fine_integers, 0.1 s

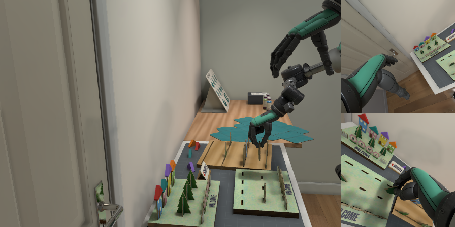R 415 -11 167, 4 0 -100, 100 -4 4, 0, tips 14 39 124, 24 53 125, 6 54 125, -10 43 56, -22 42 51. L 348 430 506, 0 0 -100, -100 -1 0, 96, tips 15 12 123, 21 -106 124, 4 -106 125, -13 -107 122, -28 -104 102. Base. Camera 485 1252 621, 20 -95 -25, -98 -20 -4
41493,-1122,16712,22424,21509,456,0,1447,3945,12424,2402,5293,12538,566,5399,12535,-988,4255,5583,-2180,4194,5101,34841,43027,50641,-22272,22096,1,9600,1503,1199,12308,2110,-10566,12424,399,-10620,12530,-1255,-10690,12154,-2815,-10437,10222,0,0,0

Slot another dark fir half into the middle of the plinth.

40868,3390,14030,22231,21677,571,54,1597,5256,11945,2164,4555,12268,538,4871,12274,-1001,4245,5590,-2130,4152,5137,34835,43038,50622,-22277,22103,-11,9600,1503,1199,12308,2110,-10566,12424,399,-10620,12530,-1255,-10690,12154,-2815,-10437,10222,0,10,2
